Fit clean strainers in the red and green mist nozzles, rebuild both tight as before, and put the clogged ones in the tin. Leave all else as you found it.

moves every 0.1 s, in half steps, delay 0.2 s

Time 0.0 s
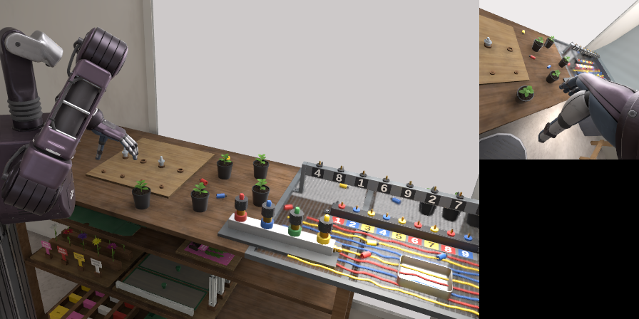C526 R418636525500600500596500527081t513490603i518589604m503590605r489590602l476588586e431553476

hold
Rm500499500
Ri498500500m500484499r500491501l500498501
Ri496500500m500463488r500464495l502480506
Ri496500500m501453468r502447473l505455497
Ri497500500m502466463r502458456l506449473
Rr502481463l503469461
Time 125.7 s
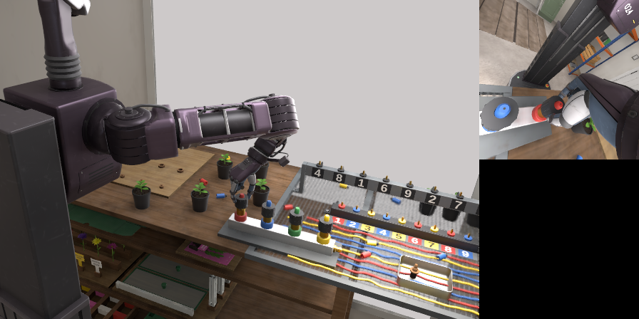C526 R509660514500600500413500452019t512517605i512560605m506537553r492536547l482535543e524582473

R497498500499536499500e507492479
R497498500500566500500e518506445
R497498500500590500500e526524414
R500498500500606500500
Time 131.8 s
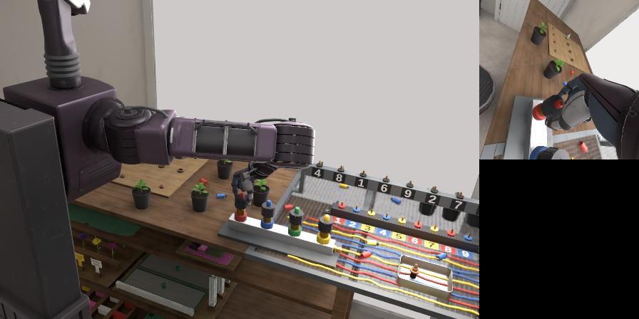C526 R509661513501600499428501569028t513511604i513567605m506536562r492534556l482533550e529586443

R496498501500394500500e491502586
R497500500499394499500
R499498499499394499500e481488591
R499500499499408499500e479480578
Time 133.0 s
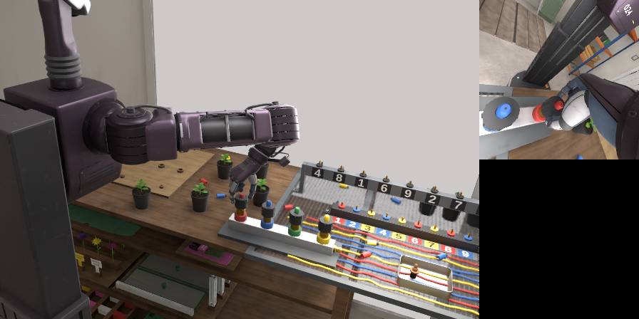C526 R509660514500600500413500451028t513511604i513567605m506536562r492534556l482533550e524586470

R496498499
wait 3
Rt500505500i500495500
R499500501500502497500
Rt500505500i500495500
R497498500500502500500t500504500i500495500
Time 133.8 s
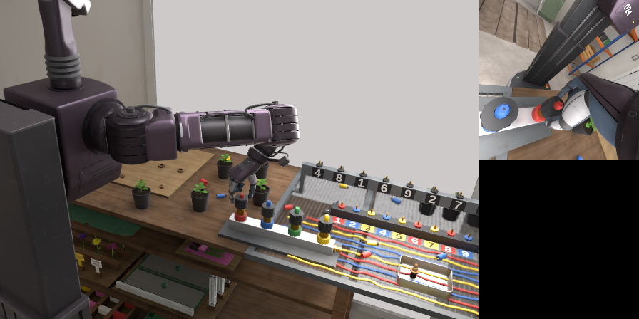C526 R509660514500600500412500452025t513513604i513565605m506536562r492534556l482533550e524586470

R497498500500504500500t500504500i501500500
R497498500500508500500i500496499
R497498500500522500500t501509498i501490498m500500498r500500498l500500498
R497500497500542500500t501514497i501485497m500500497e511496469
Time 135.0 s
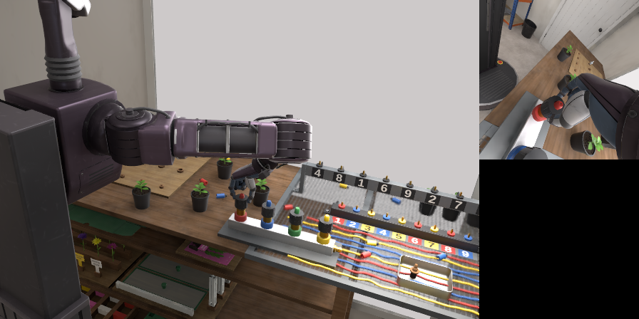C526 R509661514501600499421501561019t511517604i514561605m506536556r492533551l482534546e529585443

R496500499500560497500e498484479
R496500499500558500500t504515496m500501498r500501499l500501499e498504476
R496500499500558500500
R496500499500560500500
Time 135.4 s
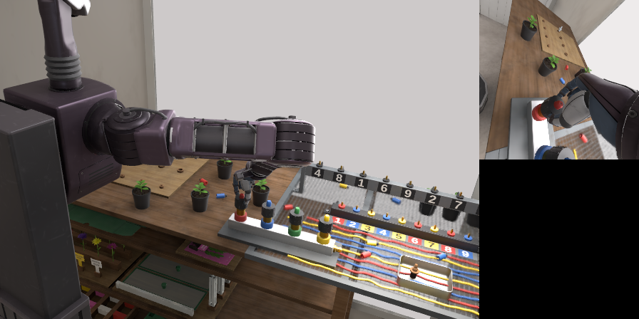C526 R509661514501600500460501592019t511517604i514561605m506536554r492533549l482534544e528582437

R496500499500564500500t505514497i501485496r499501499l500501499
R496500499499578499500
R497500500499594499500
R497498500501606499500
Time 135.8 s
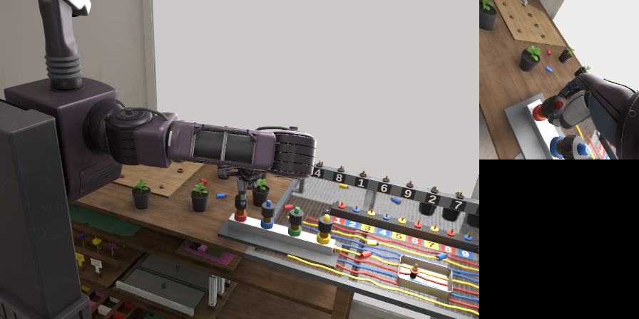C526 R509661514500600500503500600019t512518604i513561605m506537553r492535548l482535543e528588434

R497498500501608499500r500501499e502526566
R496500501501594499500
R493500501499574499500e499480589
R493500501497562500500e494424615
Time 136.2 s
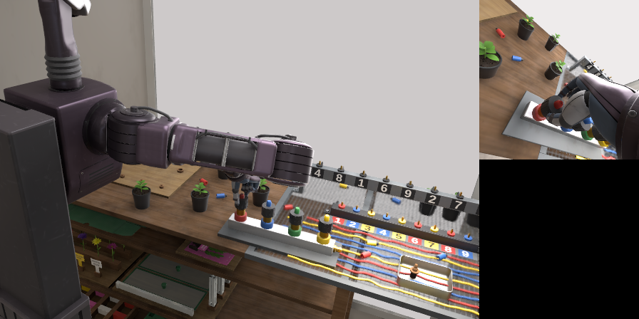C526 R509661514500600500568500573019t513518604i513561605m506537553r491536547l482535543e528594445

R496500501497566500500
R499498499497584497500e455396646
R499498499497600497500e440416638
R500496500497608497500e442446608
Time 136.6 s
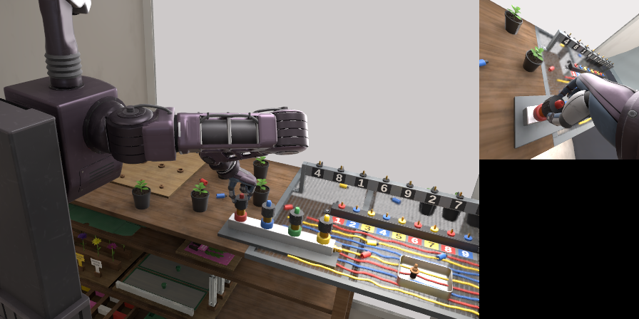C526 R508661514499600501594501533018t513519604i512562605m506537553r491536547l482535543e524577470

R500498500497596500500e455470571
R499498499497560500500
hold
R497498500499504499500
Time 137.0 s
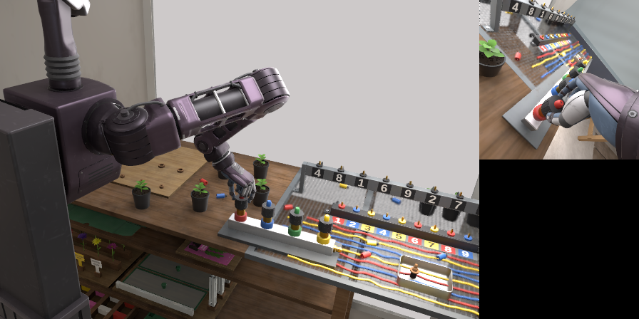C526 R509661514500600501594501466019t514518604i513561605m506537553r491536547l482535543e516569486

Rt501514497
hold
Rt500513497i501486497
Rt500506499i500494499
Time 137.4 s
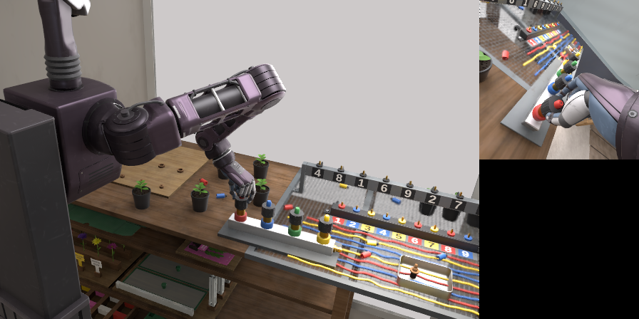C526 R509661514500600500593500462019t514518604i512561605m506537553r491536547l482535543e515570486

R497498500500498500500t501500500i500501500
R497498500500496500500t501497500i501503500
R499498499500494500500t501496500i501504500
R499498499500476500500t500496500i500504500
R497500500500452500500t500496500i500502500m500499502r500500501l500500501e504486490
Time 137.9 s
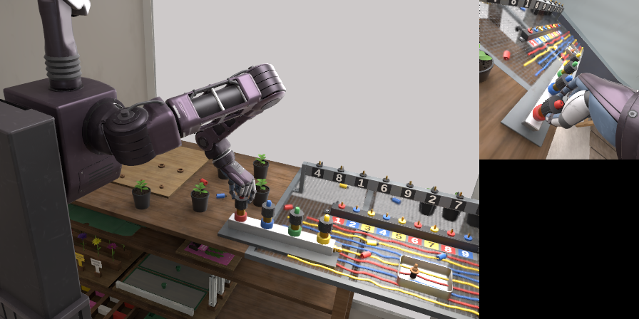C526 R509661514500600500594500465023t514515604i513565605m506537553r491536547l482535543e515569486

R497500500500426500500t499497500i500501500m500500505r500497503l501497503e515490470
R496498499500406500500m500500505r500498505l500499503e533506440
R497498497500398500500t499499500m500500505r500499503l500499505e550524406
R499498499500396500500t499500500m500500505r500500502e553532384
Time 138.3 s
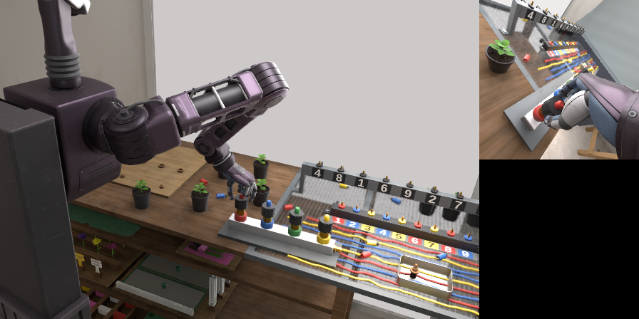C526 R509661514500600500598500521028t514511604i513567605m506537557r492534551l482534545e519568480

R497500500500396500500r500500502l501499503e544532375
R497500500500394500500i500501500l501499502e533530370
R497498500501394501500r500500502l500500501e519520381
R499500499501394501500r500500502l500500501
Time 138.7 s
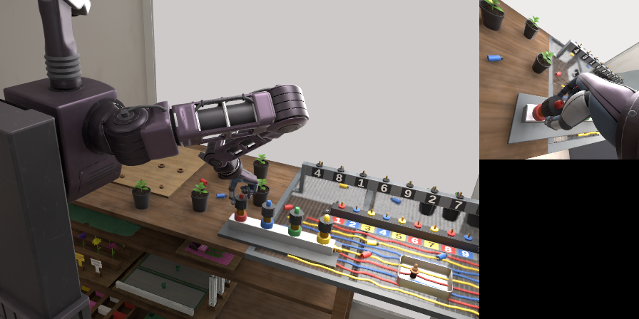C526 R509661514500600499565501576028t513511604i513567605m506537562r492534553l482533549e527574456

R499500499501408501500
R499498501501430501500r500500502
R500498503501442501500
R499500501500446500500
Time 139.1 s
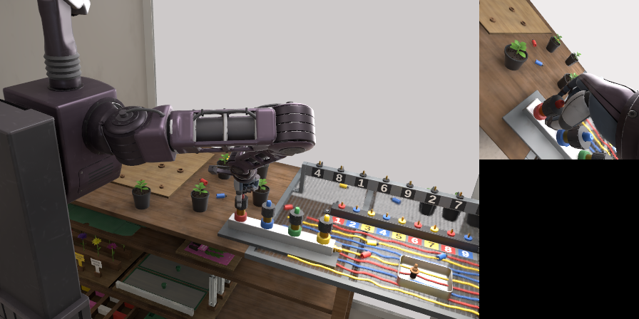C526 R509661514500600499506501600028t513511604i513568605m506537562r492533555l482533550e528576442

R499500501500450500500
R499498501500454500500e500502503
R499498501501454499500e501514496
R496500501501456499500
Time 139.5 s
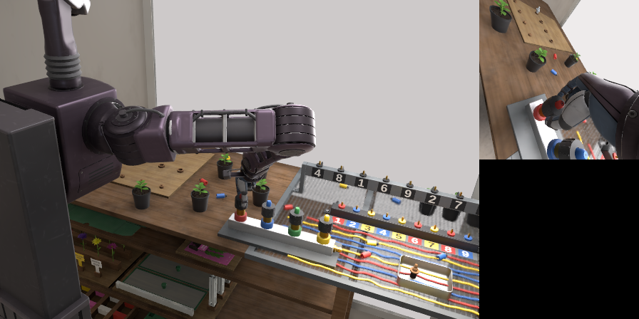C526 R509661514500600499471501596028t513511604i513568605m506537562r492533556l482533550e528576441

R494500500500452500500e503544491
R496500499499430501500
R499498499499408501500
R496498501501394501500
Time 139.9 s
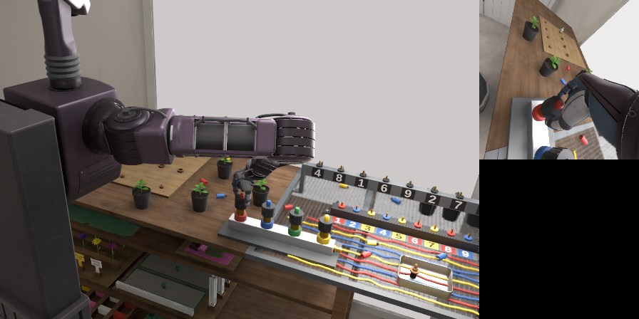C526 R509661514501600499438501579028t513511604i513568605m506537562r492533556l482533550e529583441

R494498503501394501500
R496498501500394500500e492512582
R497500500500394500500e487500588
R499500499500394500500e481488591
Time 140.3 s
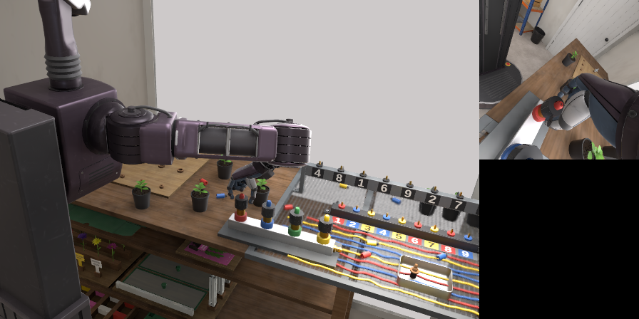C526 R509661514500600500400500506028t513511604i513568605m506537562r492533556l482533550e528588454

R499500499499400499500e478482582
R499498499499436499500
hold
R500498497
